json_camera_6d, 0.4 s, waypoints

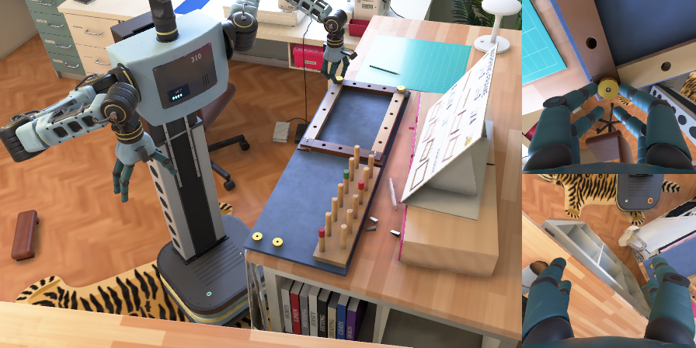R -275 13 1235, 8 72 69, 78 -47 40, 112, tips 19 -66 131, 19 66 131, -19 66 131, -19 -66 131. L 273 -361 1924, 9 73 68, -68 55 -49, 25, tips 18 19 131, 19 -22 131, -19 -14 130, -19 14 130. Base. Camera 2049, -9 -72 -69
{"right": {"position": [-0.275, 0.013, 1.235], "rotation": [-0.615, -0.504, 0.606, 0.784, -0.474, 0.402], "gripper": 0.112, "thumb": [0.019, -0.066, 0.131], "index": [0.019, 0.066, 0.131], "middle": [-0.019, 0.066, 0.131], "ring": [-0.019, -0.066, 0.131]}, "left": {"position": [0.273, -0.361, 1.924], "rotation": [0.730, 0.420, -0.539, -0.678, 0.545, -0.492], "gripper": 0.025, "thumb": [0.018, 0.019, 0.131], "index": [0.019, -0.022, 0.131], "middle": [-0.019, -0.014, 0.130], "ring": [-0.019, 0.014, 0.130]}, "base": [0.000, 0.000, 0.000]}

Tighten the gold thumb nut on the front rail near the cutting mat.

{"right": {"position": [-0.275, 0.013, 1.235], "rotation": [-0.616, -0.503, 0.607, 0.783, -0.474, 0.401], "gripper": 0.112, "thumb": [0.019, -0.066, 0.131], "index": [0.019, 0.066, 0.131], "middle": [-0.019, 0.066, 0.131], "ring": [-0.019, -0.066, 0.131]}, "left": {"position": [0.275, -0.363, 1.925], "rotation": [0.669, 0.467, -0.578, -0.738, 0.508, -0.445], "gripper": 0.005, "thumb": [0.018, -0.008, 0.116], "index": [0.019, 0.022, 0.106], "middle": [-0.019, 0.023, 0.106], "ring": [-0.019, -0.023, 0.105]}, "base": [0.000, 0.001, 0.000]}
